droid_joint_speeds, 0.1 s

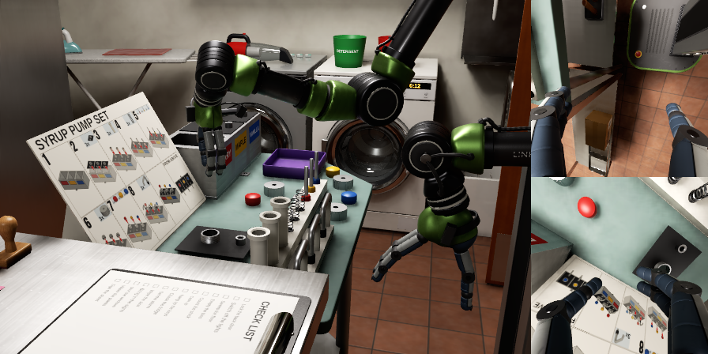R joints -27 24 87 -41 -100 -110, 584 -41 937, 0 -1 -100, -59 81 0, 48, tips 0 -33 146, 12 32 147, -12 32 147. L joints -4 -53 138 1 -110 3, 130 219 846, 25 0 -97, -97 3 -25, 126, tips 0 75 145, 12 -74 147, -12 -74 147. Torso joints 661. Base. Camera 181 1076 1340, 23 -91 -34, -97 -24 -1

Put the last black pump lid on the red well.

[-0.37, 0.09, -0.42, 0.01, 0.16, 0.35, 0.63, 0.000, 0.000, 0.000, 0.000, 0.000, 0.000, 0.000, 0.000, 0.000, 0.00, 0.00, 0.00, 0.00, 0.00, 0.00, 0.00, 0.000, 0.000, 0.000, 0.000, 0.000, 0.000, 0.000, 0.000, 0.000, 0.000, 0.000, 0.000, 0.00]
